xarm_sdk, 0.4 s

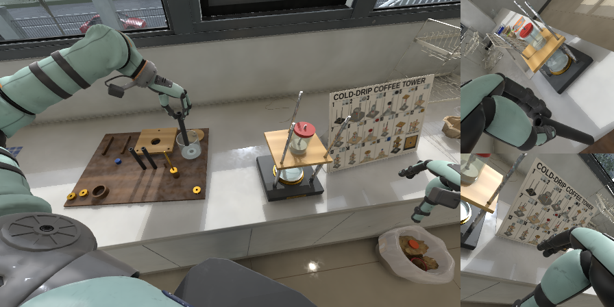R 398 -226 1054, 0 0 -100, 100 0 0, 81, tips 13 -10 103, 18 89 104, 3 90 105. L 440 328 1071, 0 0 -100, -49 87 0, 9, tips 13 -26 104, 20 -46 105, 6 -48 106. Base. Head 22 45. Camera 122 31 1384, 58 27 -77, 37 -93 -4
right.set_servo_cartesian([398.5, -225.8, 1053.5, -180.0, -0.1, 89.9])
right.set_gripper_position(850)
right.move_thumb(12.7, -10.4, 103.3)
right.move_index(17.8, 89.0, 104.3)
right.move_middle(3.4, 89.6, 105.3)
left.set_servo_cartesian([440.1, 328.1, 1070.5, -180.0, -0.2, -150.9])
left.set_gripper_position(91)
left.move_thumb(12.6, -25.7, 104.2)
left.move_index(20.0, -46.1, 105.1)
left.move_middle(6.1, -47.8, 105.8)
base.move(0.0, 0.0, 0.0)
head.move(22.1, 44.7)

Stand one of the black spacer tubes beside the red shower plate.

right.set_servo_cartesian([398.4, -225.6, 1053.6, -180.0, -0.2, 89.9])
right.move_thumb(12.6, -10.3, 103.3)
left.set_servo_cartesian([453.0, 272.8, 1114.7, -179.6, -0.2, -168.0])
left.set_gripper_position(0)
left.move_thumb(12.8, -34.7, 101.9)
left.move_index(19.0, -42.3, 103.8)
left.move_middle(5.0, -41.9, 102.8)
